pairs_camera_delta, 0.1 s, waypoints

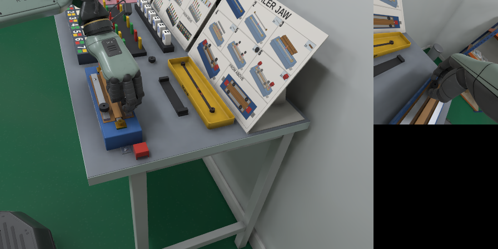R -153 -63 766, -8 73 68, 60 58 -56, 26, tips 19 34 149, 31 78 150, 8 79 150, -13 49 79. Base. Camera 1361, 7 -73 -68

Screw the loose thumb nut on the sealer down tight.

position x=+0 y=+0 z=-1 rotation rx=+2.1 ry=-18.8 rz=-18.4 grip=-1 thumb thumb_x=+0 thumb_y=+0 thumb_z=+0 index index_x=+0 index_y=+0 index_z=+0 middle middle_x=+0 middle_y=+1 middle_z=+0 ring ring_x=+0 ring_y=+0 ring_z=+0 | base forward=+0 left=+0 turn_left=+0.0
